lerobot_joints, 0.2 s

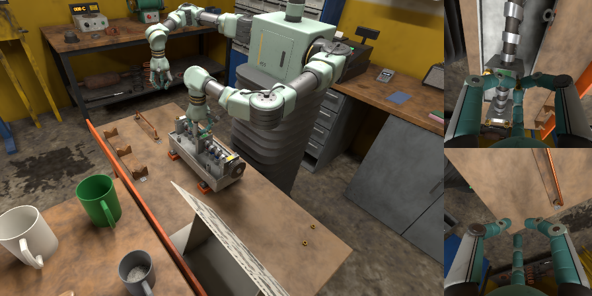R joints 93 81 -101 114 -123 99 -118, 377 -452 200, 0 0 -100, 50 -86 0, 27, tips 0 -22 147, 18 11 147, -19 10 147. L joints 81 9 -90 97 -134 110 94, 445 -31 181, -1 1 -100, 75 66 0, 9, tips 0 13 131, 11 -6 131, -11 -6 131. Torso joints 495. Base. Camera 885 609 780, -50 -57 -65, -77 63 5
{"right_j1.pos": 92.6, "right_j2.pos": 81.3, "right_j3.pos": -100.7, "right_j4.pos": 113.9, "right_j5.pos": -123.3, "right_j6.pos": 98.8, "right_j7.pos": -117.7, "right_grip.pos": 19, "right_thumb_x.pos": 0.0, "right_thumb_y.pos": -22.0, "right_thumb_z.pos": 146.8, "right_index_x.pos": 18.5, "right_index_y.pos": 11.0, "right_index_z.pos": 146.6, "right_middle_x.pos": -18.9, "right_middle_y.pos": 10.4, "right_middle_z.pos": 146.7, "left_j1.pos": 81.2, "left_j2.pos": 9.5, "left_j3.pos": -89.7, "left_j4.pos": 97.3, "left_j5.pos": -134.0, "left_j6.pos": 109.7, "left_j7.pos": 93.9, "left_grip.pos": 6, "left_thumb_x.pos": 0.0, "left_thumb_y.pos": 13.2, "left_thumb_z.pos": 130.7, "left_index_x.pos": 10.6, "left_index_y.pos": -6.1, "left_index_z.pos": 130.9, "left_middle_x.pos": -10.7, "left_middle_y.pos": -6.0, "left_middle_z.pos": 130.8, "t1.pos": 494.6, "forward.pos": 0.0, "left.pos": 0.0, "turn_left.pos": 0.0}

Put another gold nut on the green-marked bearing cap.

{"right_j1.pos": 92.6, "right_j2.pos": 81.3, "right_j3.pos": -100.7, "right_j4.pos": 113.9, "right_j5.pos": -123.3, "right_j6.pos": 98.8, "right_j7.pos": -117.7, "right_grip.pos": 20, "right_thumb_x.pos": 0.0, "right_thumb_y.pos": -22.2, "right_thumb_z.pos": 146.9, "right_index_x.pos": 18.7, "right_index_y.pos": 11.2, "right_index_z.pos": 146.7, "right_middle_x.pos": -19.2, "right_middle_y.pos": 10.5, "right_middle_z.pos": 146.8, "left_j1.pos": 80.4, "left_j2.pos": 9.5, "left_j3.pos": -90.1, "left_j4.pos": 97.2, "left_j5.pos": -134.5, "left_j6.pos": 109.1, "left_j7.pos": 94.1, "left_grip.pos": 0, "left_thumb_x.pos": 0.0, "left_thumb_y.pos": 5.7, "left_thumb_z.pos": 126.0, "left_index_x.pos": -0.3, "left_index_y.pos": -0.1, "left_index_z.pos": 123.1, "left_middle_x.pos": 0.1, "left_middle_y.pos": 0.0, "left_middle_z.pos": 123.0, "t1.pos": 494.6, "forward.pos": 0.1, "left.pos": 0.0, "turn_left.pos": 0.0}
